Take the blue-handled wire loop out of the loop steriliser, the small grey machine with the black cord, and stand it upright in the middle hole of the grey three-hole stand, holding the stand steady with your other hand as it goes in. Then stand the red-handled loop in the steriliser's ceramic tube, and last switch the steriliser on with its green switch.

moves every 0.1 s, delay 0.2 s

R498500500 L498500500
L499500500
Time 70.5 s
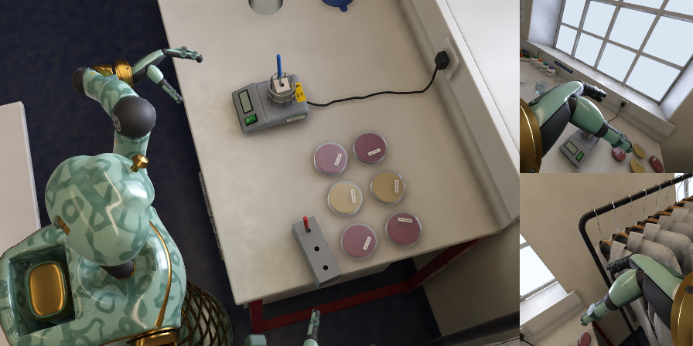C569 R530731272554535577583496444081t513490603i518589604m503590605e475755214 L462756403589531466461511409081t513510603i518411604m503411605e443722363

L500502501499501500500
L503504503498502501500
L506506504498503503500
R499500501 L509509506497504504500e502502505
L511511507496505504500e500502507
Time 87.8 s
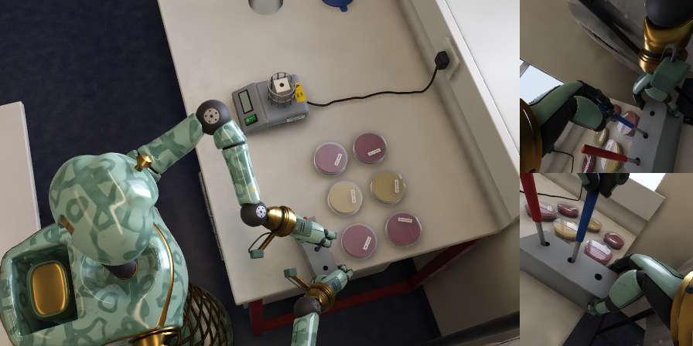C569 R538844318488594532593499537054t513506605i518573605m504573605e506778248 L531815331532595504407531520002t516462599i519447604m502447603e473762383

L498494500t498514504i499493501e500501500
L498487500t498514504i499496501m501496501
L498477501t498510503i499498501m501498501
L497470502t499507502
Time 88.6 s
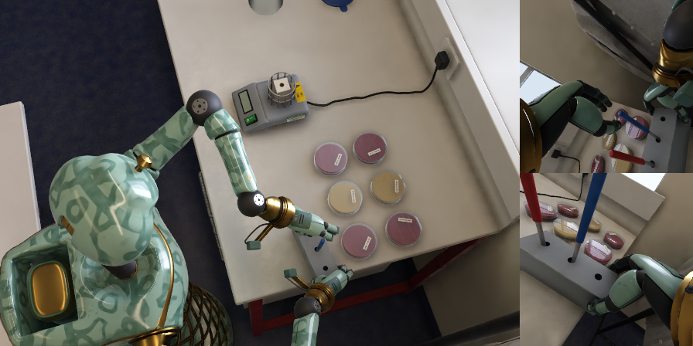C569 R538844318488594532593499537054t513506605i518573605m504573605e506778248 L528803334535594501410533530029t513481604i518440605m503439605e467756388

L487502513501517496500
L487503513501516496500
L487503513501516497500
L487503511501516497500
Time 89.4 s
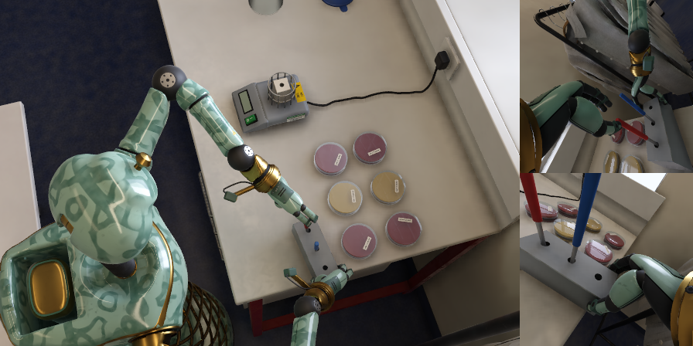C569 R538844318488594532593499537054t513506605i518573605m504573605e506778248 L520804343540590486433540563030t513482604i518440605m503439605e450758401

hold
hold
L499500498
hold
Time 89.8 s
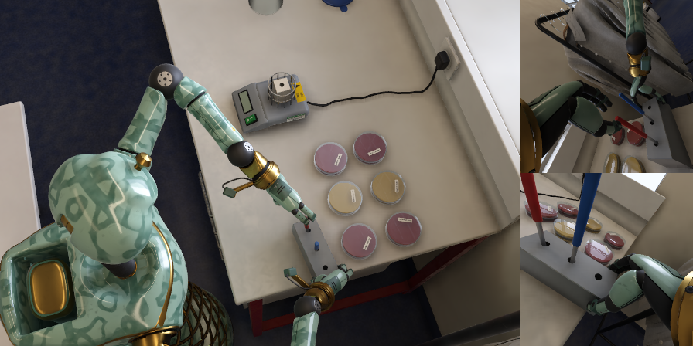C569 R538844318488594532593499537054t513506605i518573605m504573605e506778248 L520804343540590486434540564030t513482604i518440605m503439605e449758401

L499503499
L500509500499500500500
L502515501498500501500
L503520502498501502500
L503521502498500502500
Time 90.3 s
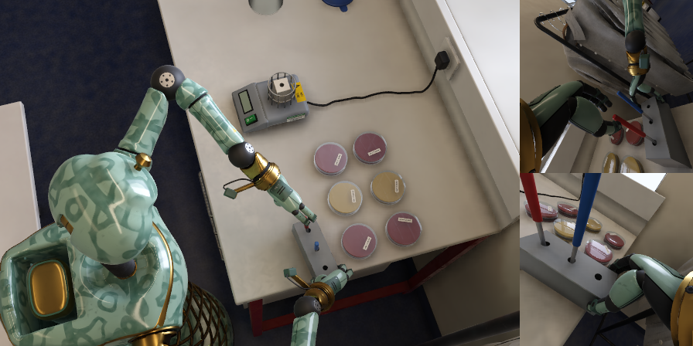C569 R538844318488594532593499537054t513506605i518573605m504573605e506778248 L521808344540590484434540563030t513482604i518440605m503439605e450761402

L502517501498500501500
L500511500
L499504499499500500500
L498501499
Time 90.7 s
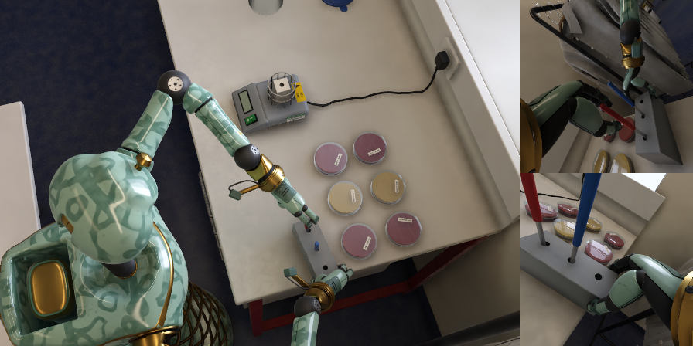C569 R538844318488594532593499537054t513506605i518572605m504573605e506778248 L522815345538591482434541563030t513482604i518440605m503439605e452766403

hold
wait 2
L499500498
L499500497
hold
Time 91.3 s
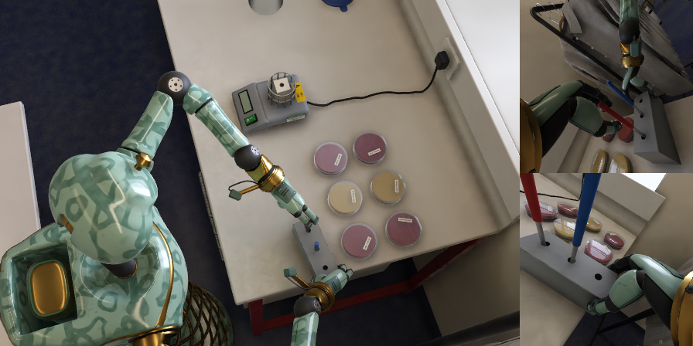C569 R538844318488594532593499537054t513506605i518573605m504573605e506778248 L522815345538591481433541562030t513482604i518440605m503439605e452767403

L499500498
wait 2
Rt499510499m500497500 Lt500495500i500502500m500503500
Li501504500m500504500
Lt501490498i501505499m500505498
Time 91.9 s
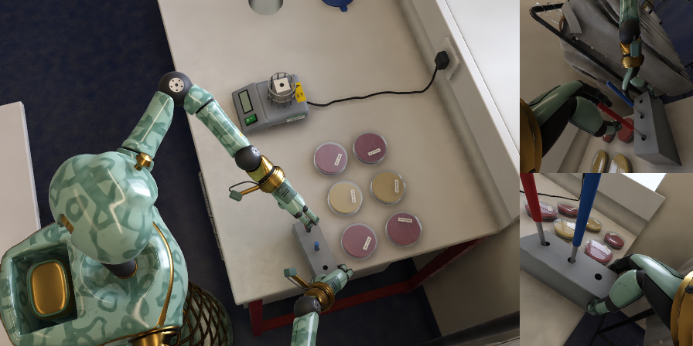C569 R538844318488594532593499537054t513506605i518573605m504573605e506778248 L522815344538591481433541562029t513481604i518440605m503440605e452767403

Lt501490497i501505499m500505498
Lt501490497i500505499m500505498
Lt501490497i500505499m500504499
Lt502490496i500505499m500504499
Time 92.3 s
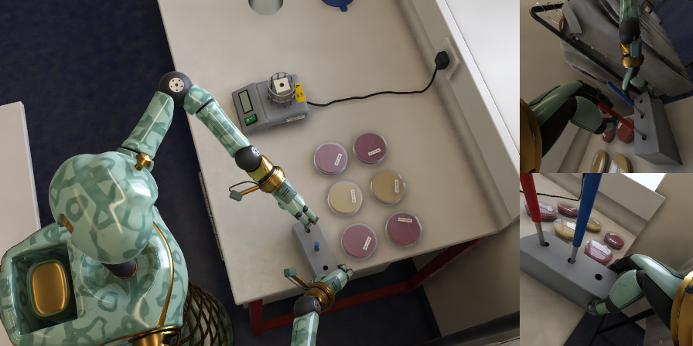C569 R538844318488594532593499537054t512506604i518573605m504573605e506778248 L522815344538591481433541562012t514470602i519446604m503446603e452767403

Lt502490496i500505499m500504499
Lt501491495i499505498m500504499
Lt501491495
Lt500491495m500504499
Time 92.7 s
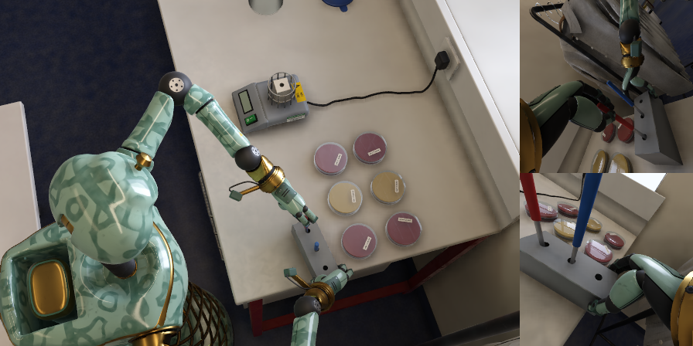C569 R538844318488594532593499537054t512506604i518573605m504573605e506778248 L522815344538591481433541562000t516462599i519450604m503449602e452767403

Rt501510500m500496500
Rt501508500i499495500m500497500 L498499499
Rt500503500i500498500m500499500 L498493498t500493497i500505499
Rt500499500i500501500m500501500 L497484498
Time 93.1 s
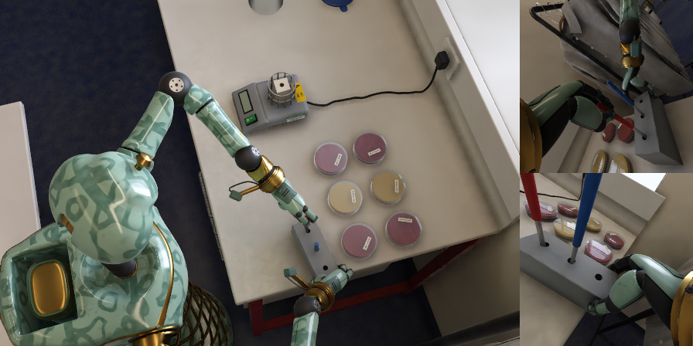C569 R538844318488594532593499537054t512506604i518573605m504573605e506778248 L522815345538591481433541562000t516461598i518449604m503450603e452767403

Rt500498500i500502500m500503500 L495473497
Rt500497500i500504500m500504500 L494463497
Rt500496500i500504500m500505500 L493460500500501501500
R498499499t500488500i500511500m500511500 L494461506500500500500e488430457
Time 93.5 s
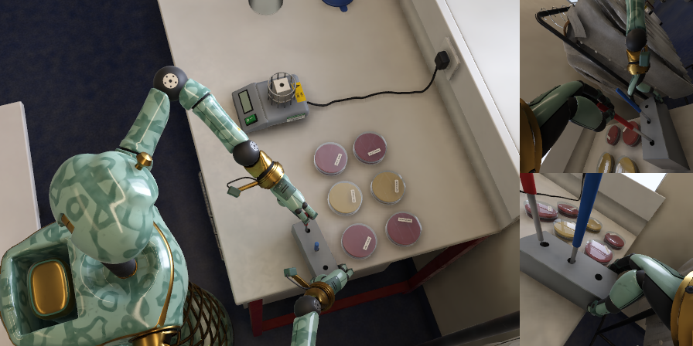C569 R538844318488594532593499537059t512504604i517575605m504576605e506778248 L521804344538591481433541562000t516461599i519449604m503450603e450755400

R499494497t500486499m500512500 L496466519500493499500
R500488496i500509499 L494476528500487501500
R501480494i500504499 L494482539499483502500
R502473491t501499500e496481490 L494485546498482501500
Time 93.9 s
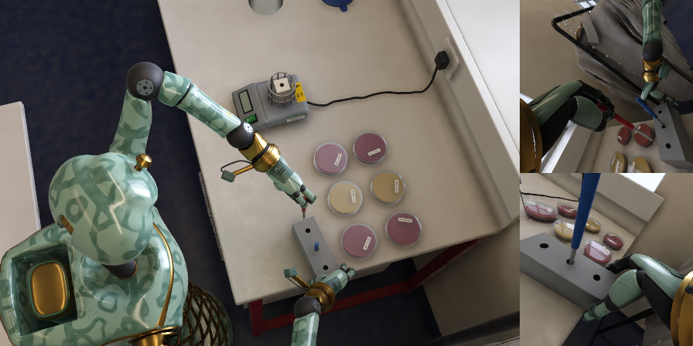C569 R539841317488594532593499538081t512490603i518587605m503588606e506776247 L519789354539591485426540553000t516461599i519449604m503450603e441732387

R505473484m500501500 L494487544499484501500
R508477478 L495492539499486502500e502485475
R510480473 L496492538499486502500e513483466
R511482471 L496489542500484501500e512490474
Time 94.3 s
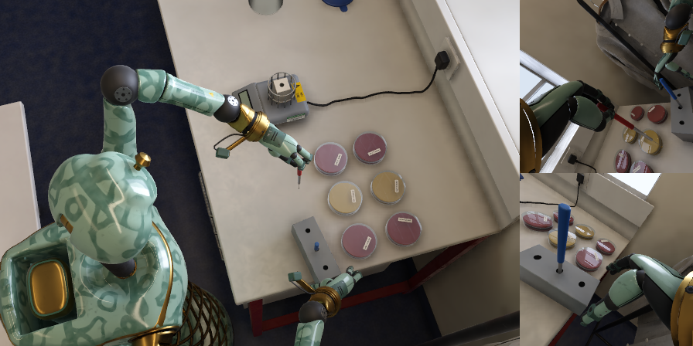C569 R541831311489594532593499537081t513490603i518589604m503589606e504768241 L517784371539591490416540536000t516461599i519449604m503450603e434726379

R510484472 L496489546500483501500
R506487480 L495492549499482502500
R502492489 L494494552498482502500
R500497496 L493496553498482502500e520504499
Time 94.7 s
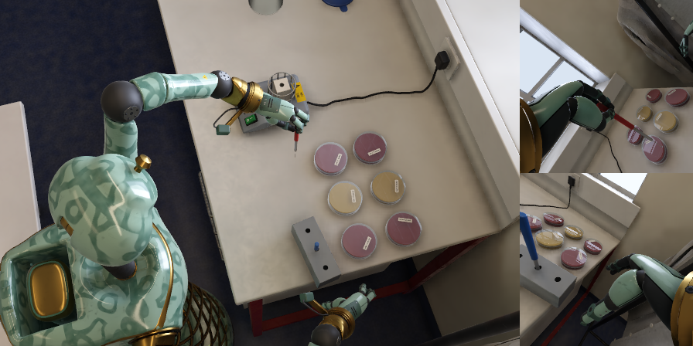C569 R546823300488594533593498537081t513490603i518589604m503589606e499763234 L516779391539592499409539513000t516461599i519449604m503450603e437723371

L494498553499483502500e527506499
L495499552499483502500e524510506
L495501550499483502500
L495502547499483502500
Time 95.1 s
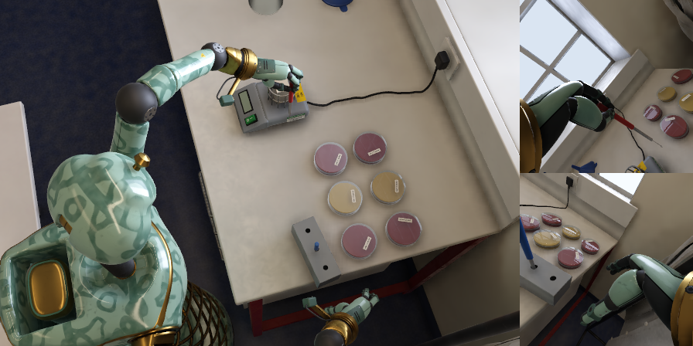C569 R547823299488594532593499537081t513490603i518589604m503589606e499762234 L514777417536593506408537485000t516461599i519449604m503450603e445725372

L495503543499483502500
L495505536499485501500
L496507528500488501500
L497509519500492501500
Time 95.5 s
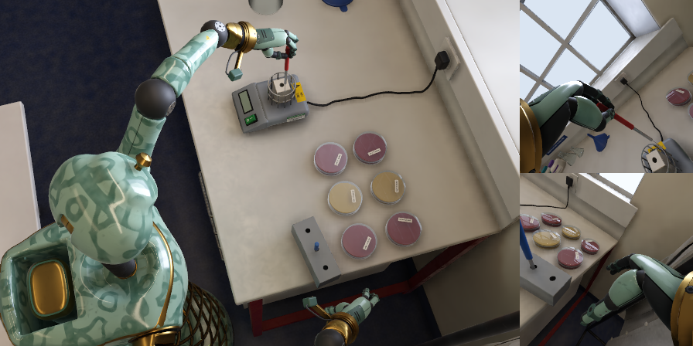C569 R547823299488594532593499537081t513490603i518589604m503589606e499762234 L513777433533594512413535466000t516461599i519449604m503450603e451730377

R498500499 L498509511500495501500
L498506504
L499502500
L499500498
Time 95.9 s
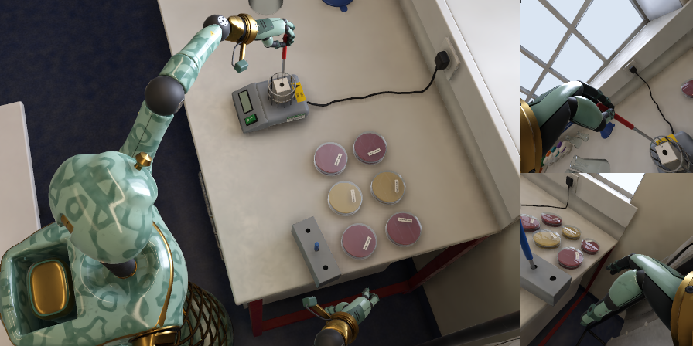C569 R547823299488594532593499537081t513490603i518589604m503589606e499762233 L512780440530594514415533459000t516461599i519449604m503450603e453733379

hold
hold
L499505498502500499500
L498511497504500499500
L498513497504500499500
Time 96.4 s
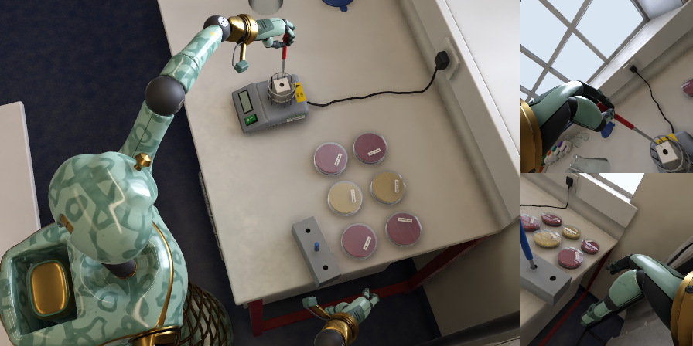C569 R547823299488594532593499537081t513490603i518589604m503589606e499762233 L512780440530594515415534459000t516461599i519449604m503450603e453733380

L498513497504500500500e495502507
L498513498e496503508
L498513498e500505507
L498515498
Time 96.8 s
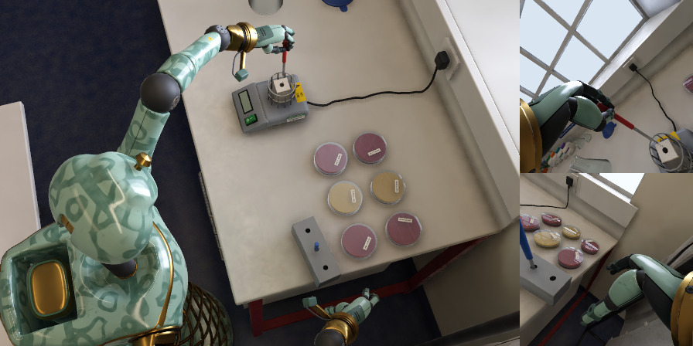C569 R547823299488594532593499537081t513490603i518589604m503589606e499762234 L512786439531593520416537461000t516461599i519449604m503450603e449733382

L499518499
L500520499500500501500
L501521499
L501519498499500501500
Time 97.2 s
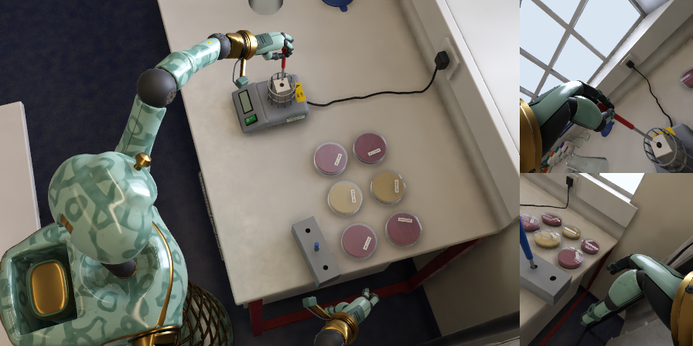C569 R546823299488594532593499537081t513490603i518589604m503589606e499762234 L512793439531593520415537461000t516461599i519449604m503450603e449735386

L500516498
L500511498500500501500
L499507498
hold
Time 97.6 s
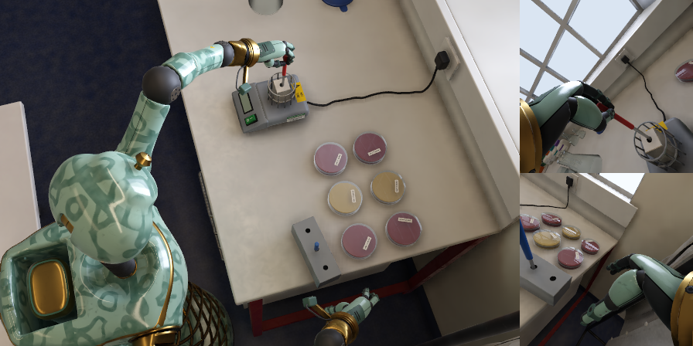C569 R547823299488594532593499537081t513490603i518589604m503589606e499762234 L513801440529594519415535461000t516461599i519449604m503450603e451739388

hold
hold
hold
Lt500497498i500502499m500502499
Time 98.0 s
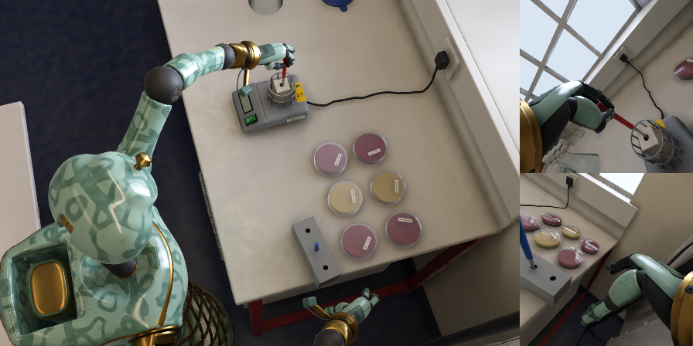C569 R547823299488594532593499537081t513490603i518589604m503589606e499762233 L513803440529594519415534461000t516460599i519449604m503450603e451739388

Lt500501500i500501500m500501500
Lt500502500i500498500m500498500
Lt500503500i500497500m500497500
Lt500503500i500496500m500496500
L499499498t499510503i500493501m500493501
L498493498t498513505i499493501m500493502
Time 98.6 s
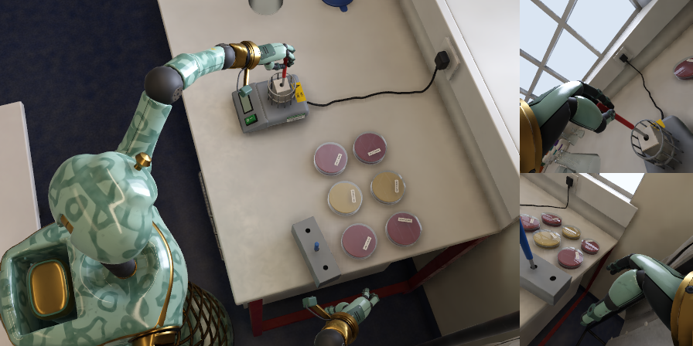C569 R547823299488594532593499537081t513490603i518589604m503589606e499762234 L513803440529594519415534461003t516463599i519447604m503447603e451739388

L498485498t497514505i499495501m501495502
L496474497t498510503
L491468493t499507501
L477477484m500499500
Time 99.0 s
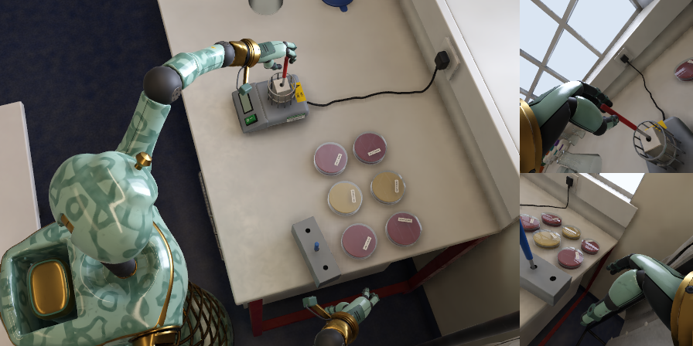C569 R547823299488594532593499537081t513490603i518589604m503589606e499762233 L513798440529594519415534461023t514476603i518440605m503440605e450736386

L464494475499501499500e479481486
L463515475498502498500e492490489
L468532480e510501496
L476542486499501499500e517511507
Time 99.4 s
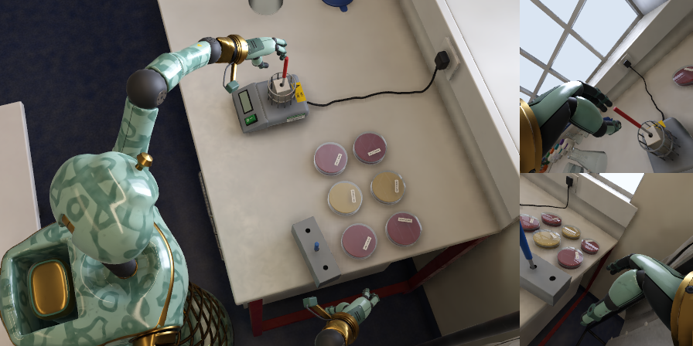C569 R546823299488594532593499537081t513490603i518589604m503589606e499762233 L502791432530594518415535461029t513481604i518440605m503440605e443728379

L483547490
L486550492499501499500
L487549493
L488545493499501499500
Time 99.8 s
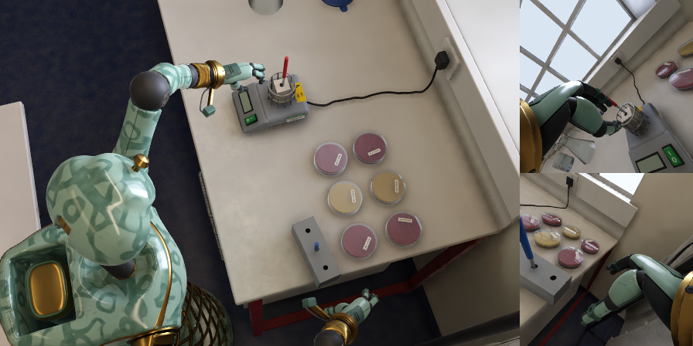C569 R547823299488594532593499538081t513490603i518589604m503589606e499763234 L493810427533593517415536462029t513481604i518440605m503439605e449735385

L489539493
L492528494
L495518496
L497508497
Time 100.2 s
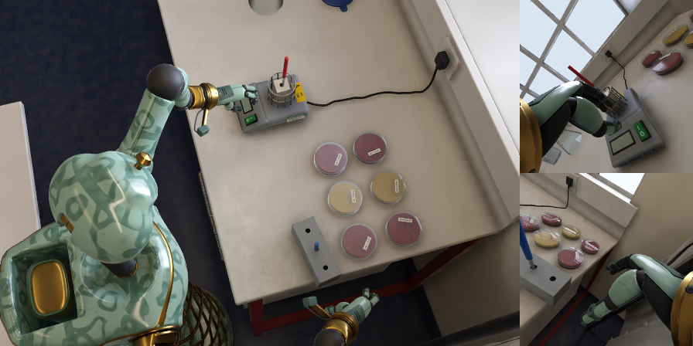C569 R546823299489594532593499537081t513490603i518589604m503589606e499762234 L488830424534593515415537463029t513481604i518440605m503439605e452747395

L499502498500500500500
hold
hold
Lt500501501i500499500
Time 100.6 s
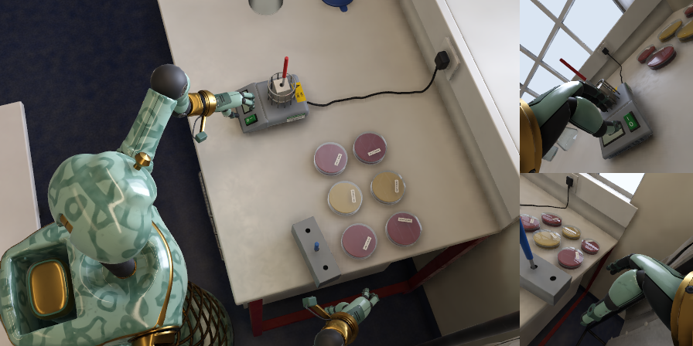C569 R547823299488594532593499537081t513490603i518589604m503589606e499762234 L488832424534593515415537463029t513481604i518440605m503439605e452749396

Lt512495501i500491501m500496502
Lt533480494i501471497m500479503
Lt542462481i503451485m500460499
Lt532449468i504453478m500447487
Lt504447461m501457483
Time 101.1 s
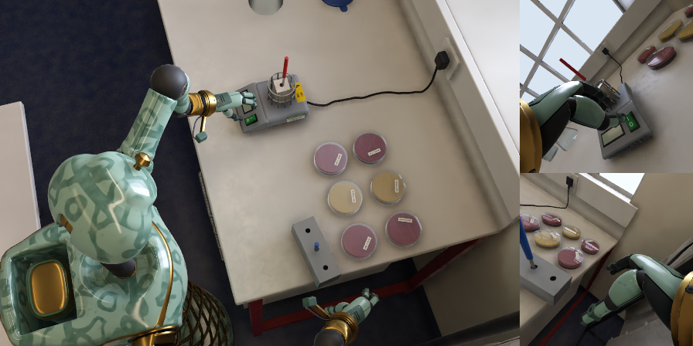C569 R546823299488594532593499537081t513490603i518589604m503589606e499762234 L488832424534593515415537463037t543466600i519412603m503420608e452749396

Lt489463473i502485487
Lt490484488i500496497
Lt495498500i497509508m499500500
Lt498511508i492534522m499530513
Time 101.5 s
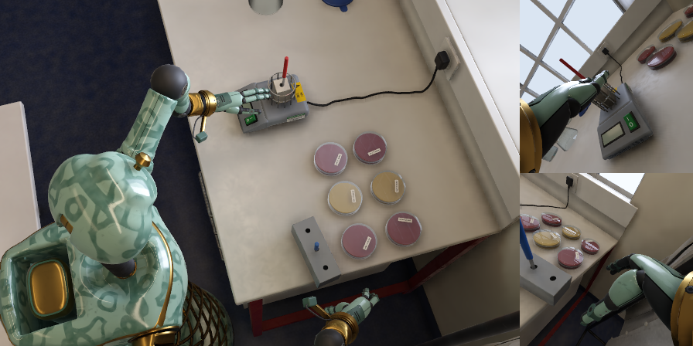C569 R546823299488594532593499537081t513490603i518589604m503589606e499762234 L488832424534593515415537463024t550415564i522381583m504377592e452749396

Lt491523511i493560522m500571503
Lt481534506i496567511m502579474
Lt474537497i499545502m502554458
Lt479527495i500522497
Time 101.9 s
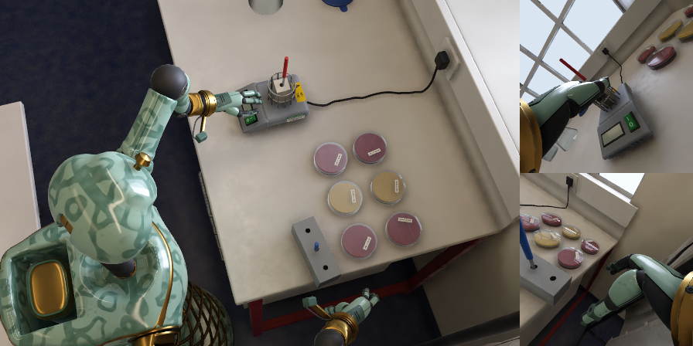C569 R546823299488594532593499537081t513490603i518589604m503589606e499762234 L488832424534593515415537463000t540434575i514435608m503443597e452749396

Lt488516496i500505499
Lt495506498i500502500m500501496
L499501499t497503497i500504499
L501506500
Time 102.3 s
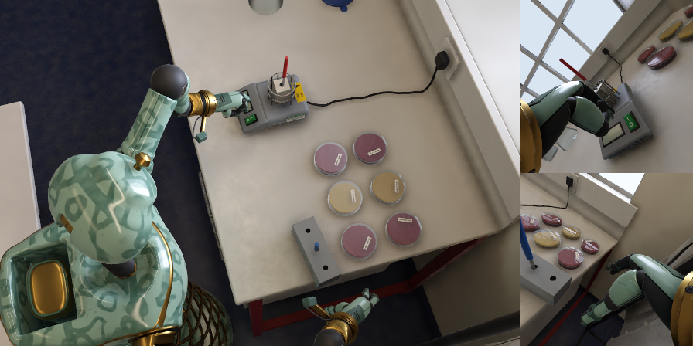C569 R546823299488594532593499537081t513490603i518589604m503589606e499762234 L488832424534593515415537463000t520461569i514456606m505463563e452749396

L504513500
L506518501
L506518501
L505514501
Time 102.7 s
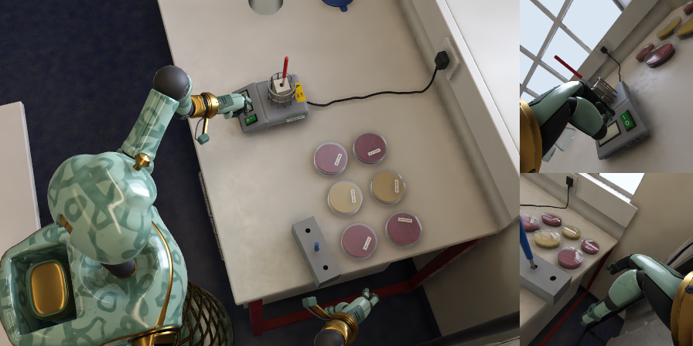C569 R546823299488594532593499537081t513490603i518589604m503589606e499762234 L490838424534593515415537463000t518462567i514459605m505463563e453754398

L505510500
L504508500
L504508499
L505508500
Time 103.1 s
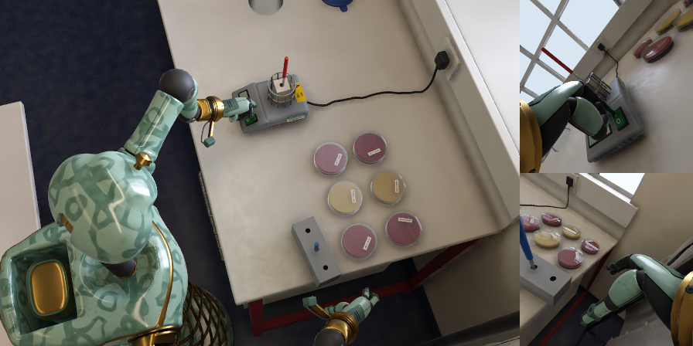C569 R546822299489594532593499537081t513490603i518589604m503589606e499762234 L492843425534593515415537463000t518463567i514460605m505463563e455759399

L505510501
hold
L504509501
L500502500
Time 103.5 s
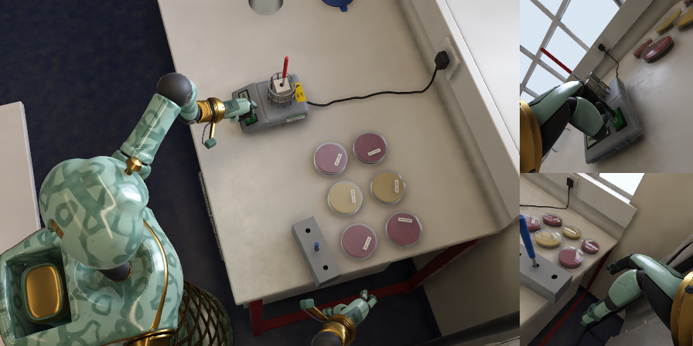C569 R545822298489594532593498537081t513490603i518589604m503589606e499763234 L492843425535592516416539463000t518463567i515461604m505463563e456761399

L493492498i500498501
L484475497
L475458495
R493497496 L471450494
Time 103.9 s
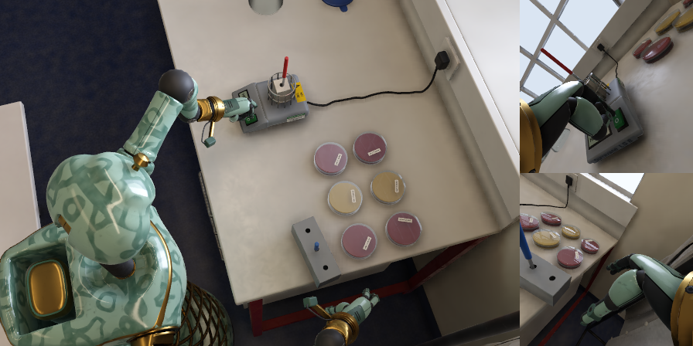C569 R548823299488594532593499537081t513490603i518589604m503589606e499763234 L491838425534593515415537463000t518463567i515460605m505463563e454755398

L472451495i499500500
L480462498
L490475500
L497488501
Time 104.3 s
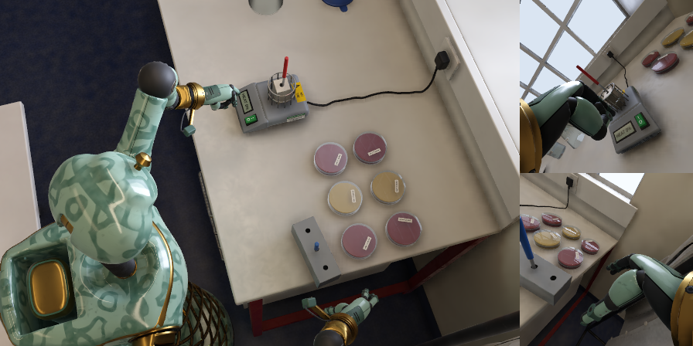C569 R546822298489594532593498537081t513490603i518589604m503589606e498762233 L480819423534593515415538463000t518463567i514460605m505463563e446738390

hold
L499500500
hold
hold
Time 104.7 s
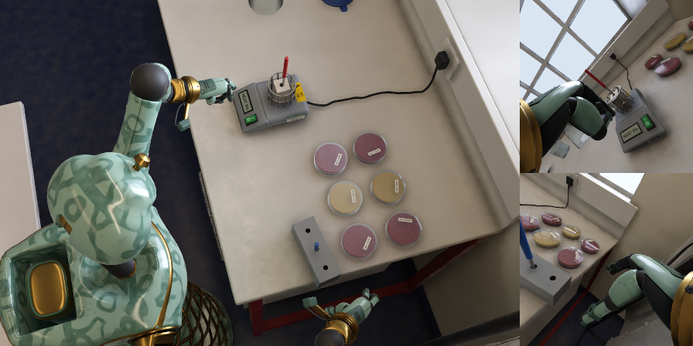C569 R547823299488594532593499538081t513490603i518589604m503589606e499763234 L480816424534593515415537463000t518463567i514460605m505463563e445736388

R497499499
hold
L499499499
R499501499
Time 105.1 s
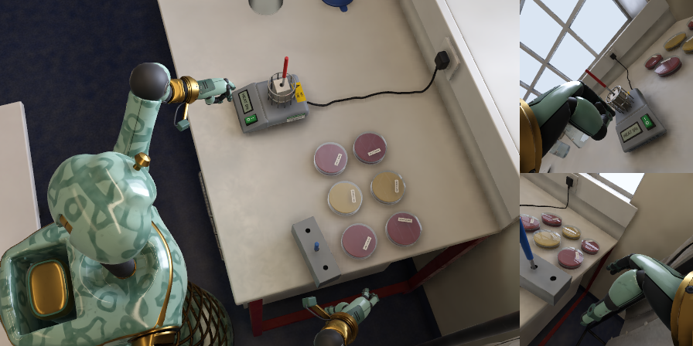C569 R546822299488594532593499537081t513490603i518589604m503589606e499762234 L479816424534593515415537463000t518463567i514460605m505463563e445736388

hold
hold
hold
Lt500500502i500498501
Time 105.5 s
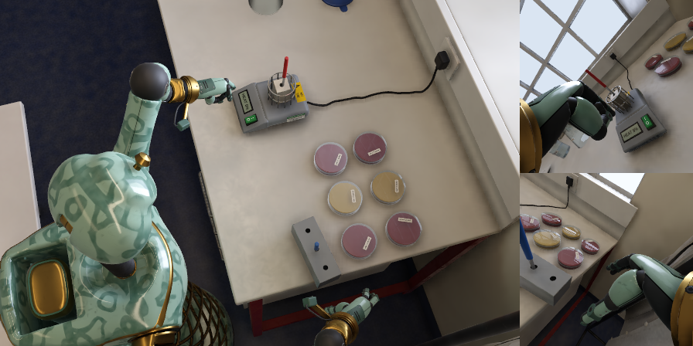C569 R547823299488594532593499537081t513490603i518589604m503589606e499762234 L479816424534593515415537463000t518463567i514460605m505463563e445736388

Lt499502515i499486503m500499509
Lt497516532i500469503m499488529
Lt496536534i502462501m498469539
Lt496545522i503465498m499451532
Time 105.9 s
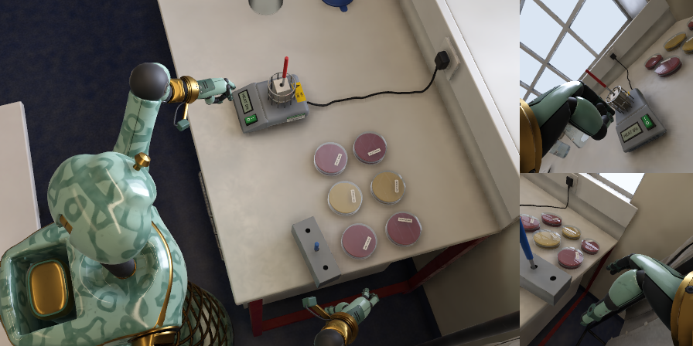C569 R546823299488594532593499537081t513490603i518589604m503589606e499762234 L479816424534593515415537463000t517465582i514449607m505463574e445736388

Lt498533507i504475496m500462515
Lt499518499m500474503
Lt499507498m500489499
hold
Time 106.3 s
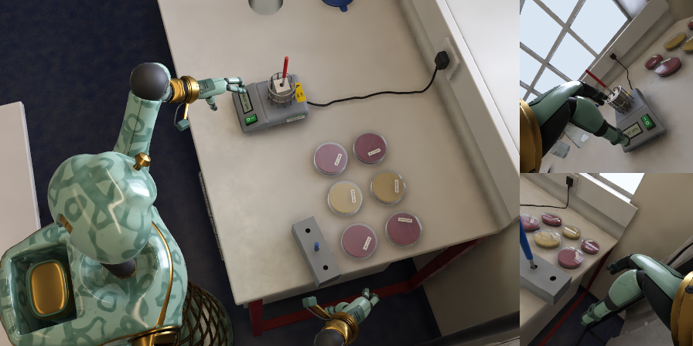C569 R546823299488594532593499537081t513490603i518589604m503589606e499762234 L479816424534593515415537463080t513507604i518413605m504417606e445736388

hold
Lt500501500m500499500
hold
hold
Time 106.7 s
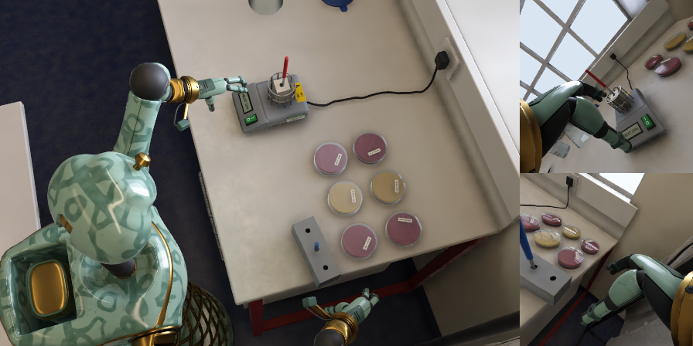C569 R546823299488594532593499537081t513490603i518589604m503589606e499762234 L479816424534593515415537463081t512511603i518411604m504411605e445736388

hold
hold
hold
hold
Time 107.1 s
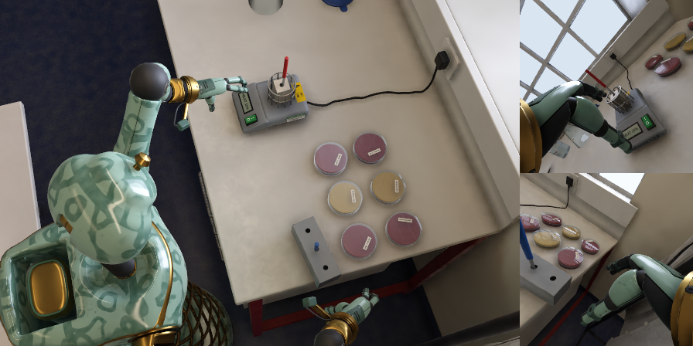C569 R546823299488594532593499537081t513490603i518589604m503589606e499762234 L479816424534593515415537463081t512511603i518411604m504410605e445736388

hold
hold
hold
hold
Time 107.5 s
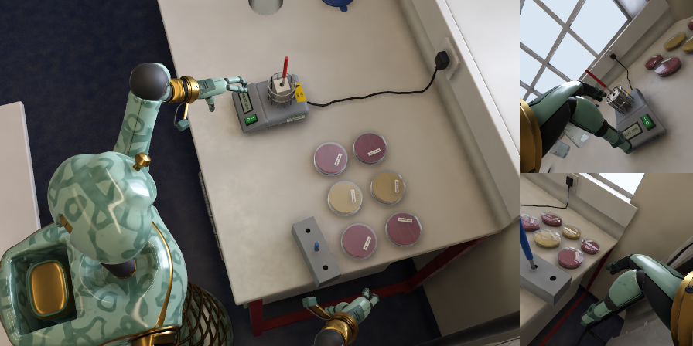C569 R546823299488594532593499537081t513490603i518589604m503589606e499762234 L479816424534593515415537463081t512511603i518411604m504410605e445736388

hold
hold
hold
hold
